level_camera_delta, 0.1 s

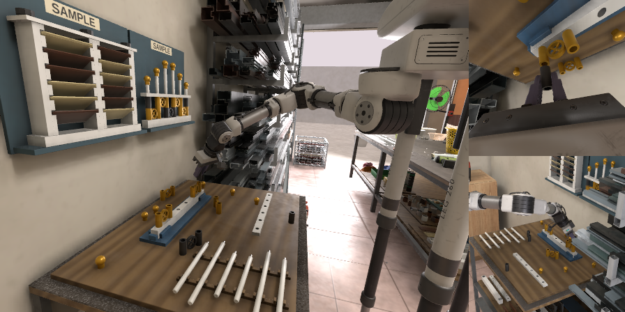R -137 311 946, -43 84 33, -61 0 -79, 19. Base. Camera 447, 1 24 97, 100 -4 0

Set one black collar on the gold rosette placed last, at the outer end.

R500509500500500500482 B500500500
